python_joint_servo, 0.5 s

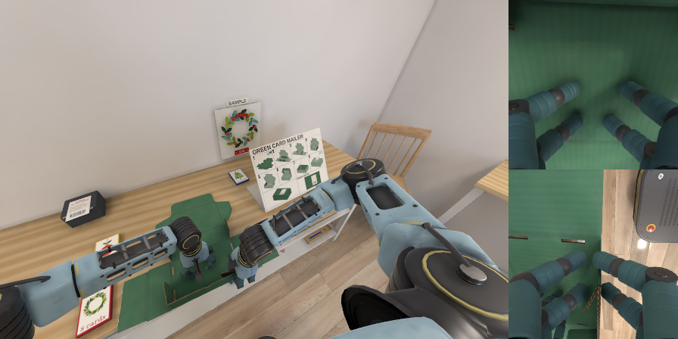R joints 74 47 -112 128 48 -61 -84, 339 -97 853, 18 19 -96, -98 7 -17, 5, tips 18 -14 130, 19 7 126, -19 14 130, -19 -12 129. L joints 71 15 -104 84 71 -71 -18, 433 13 816, 2 1 -100, 4 100 1, 36, tips 19 32 130, 19 -20 129, -19 -18 129, -19 17 129. Torso joints 752. Base. Camera 125 -44 1462, 68 -36 -64, -47 -88 0
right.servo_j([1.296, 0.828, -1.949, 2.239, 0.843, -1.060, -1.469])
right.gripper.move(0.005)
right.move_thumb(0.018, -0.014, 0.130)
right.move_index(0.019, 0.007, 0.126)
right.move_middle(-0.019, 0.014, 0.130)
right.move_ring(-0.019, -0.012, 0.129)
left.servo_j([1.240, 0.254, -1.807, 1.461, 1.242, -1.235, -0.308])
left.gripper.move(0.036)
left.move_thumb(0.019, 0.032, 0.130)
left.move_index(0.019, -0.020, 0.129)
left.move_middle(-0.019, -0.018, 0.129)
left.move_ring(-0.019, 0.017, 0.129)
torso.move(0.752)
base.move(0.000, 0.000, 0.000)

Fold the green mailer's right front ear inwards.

right.servo_j([1.294, 0.820, -1.945, 2.230, 0.848, -1.055, -1.469])
right.gripper.move(0.046)
right.move_thumb(0.018, -0.041, 0.136)
right.move_index(0.019, 0.038, 0.135)
right.move_middle(-0.019, 0.041, 0.136)
right.move_ring(-0.019, -0.042, 0.136)
left.servo_j([1.225, 0.257, -1.816, 1.458, 1.218, -1.205, -0.295])
left.gripper.move(0.047)
left.move_thumb(0.019, 0.031, 0.131)
left.move_index(0.019, -0.034, 0.131)
left.move_middle(-0.019, -0.031, 0.131)
left.move_ring(-0.019, 0.030, 0.131)
